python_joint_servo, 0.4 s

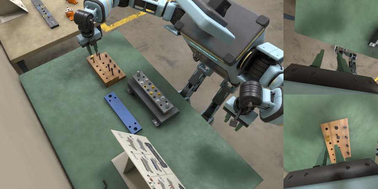R joints 147 58 -106 81 -77 98 -61, 552 -426 145, 0 0 -100, -100 10 0, 24. L joints 145 73 -85 126 112 -108 57, 371 333 173, 0 1 -100, 0 -100 -1, 42. Torso joints 342. Base. Camera 916 437 1028, -35 -44 -82, -76 65 -3
right.servo_j([2.572, 1.005, -1.849, 1.421, -1.348, 1.711, -1.073])
right.gripper.move(0.024)
left.servo_j([2.531, 1.267, -1.477, 2.204, 1.961, -1.884, 1.000])
left.gripper.move(0.042)
torso.move(0.342)
base.move(0.000, 0.000, 0.000)

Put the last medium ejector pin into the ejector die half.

right.servo_j([2.515, 1.034, -1.878, 1.413, -1.381, 1.632, -1.117])
